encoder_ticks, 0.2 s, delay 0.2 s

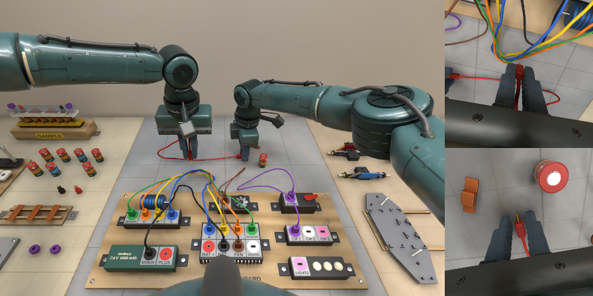R joints 87 4 -112 44 104 -73 -56, 595 -68 815, 0 -1 -100, -100 -9 0, 19. L joints 104 23 -109 89 104 -76 63, 488 77 928, 0 -1 -100, 0 100 -1, 10. Torso joints 360. Base. Head 0 43. Camera 112 0 1294, 73 0 -68, 0 -100 0
3036,2092,769,2554,3231,1223,1407,19,3228,2307,809,3061,3226,1178,2761,10,360,0,0,2048,2048,2538

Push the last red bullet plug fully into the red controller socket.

3035,2092,769,2554,3230,1225,1408,0,3228,2307,809,3061,3226,1178,2761,0,360,0,0,2048,2048,2538
